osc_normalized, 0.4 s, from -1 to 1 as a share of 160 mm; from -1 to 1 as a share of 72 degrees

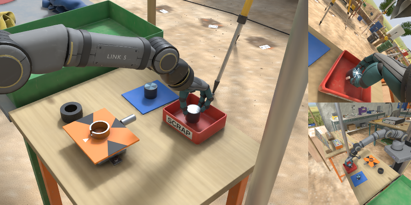R 708 83 49, -1 -1 -100, 100 6 -1, 31, tips 13 17 104, 18 61 105, 3 61 106. Base. Camera 332 -521 616, 32 72 -61, 92 -40 1

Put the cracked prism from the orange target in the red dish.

[-0.001, 0.001, -0.017, 0.000, 0.000, 0.000, 0.61, 0.000, 0.000, 0.000, 0.000, 0.000, 0.000, 0.000, 0.000, 0.000, 0.000, 0.000, 0.000]
